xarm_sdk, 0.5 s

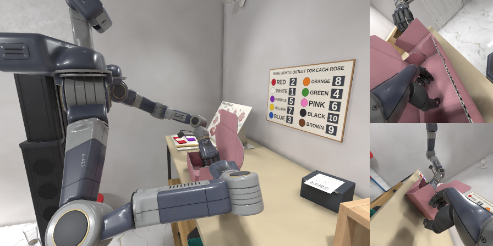R 439 -237 96, 32 51 -80, -8 86 51, 38, tips 15 20 124, 21 73 125, 4 74 125, -12 75 122, -28 77 109. L 478 19 18, 9 0 -100, -4 100 -1, 48, tips 15 -15 124, 21 -78 125, 4 -78 125, -13 -78 121, -27 -80 109. Base. Camera 229 -733 414, 19 96 -21, 98 -20 -2
right.set_servo_cartesian([438.9, -237.4, 96.3, 147.6, 18.4, 174.3])
right.set_gripper_position(337)
right.move_thumb(14.9, 20.4, 124.1)
right.move_index(20.9, 72.9, 125.1)
right.move_middle(4.3, 74.0, 125.2)
right.move_ring(-12.2, 74.8, 121.6)
right.move_little(-27.8, 76.7, 109.4)
left.set_servo_cartesian([477.6, 19.1, 17.9, -179.5, 5.0, -177.4])
left.set_gripper_position(424)
left.move_thumb(14.8, -15.1, 124.5)
left.move_index(21.0, -78.4, 125.4)
left.move_middle(3.8, -77.6, 125.2)
left.move_ring(-12.5, -77.9, 121.3)
left.move_little(-27.5, -80.1, 109.2)
base.move(0.0, 0.0, 0.0)

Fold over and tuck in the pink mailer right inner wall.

right.set_servo_cartesian([444.4, -206.5, 80.3, 137.7, 18.1, 174.6])
right.set_gripper_position(347)
right.move_thumb(15.0, 19.6, 124.3)
right.move_index(20.9, 73.4, 125.3)
right.move_middle(4.2, 73.9, 125.2)
right.move_ring(-12.2, 74.2, 121.6)
right.move_little(-27.8, 76.5, 109.4)
left.set_servo_cartesian([477.3, 23.3, 3.3, -180.8, 4.9, -177.6])
left.set_gripper_position(292)
left.move_thumb(16.8, -19.1, 124.5)
left.move_index(21.0, -74.4, 125.4)
left.move_middle(3.8, -77.8, 125.2)
left.move_little(-27.7, -80.1, 109.5)
base.move(0.0, -0.2, 0.0)
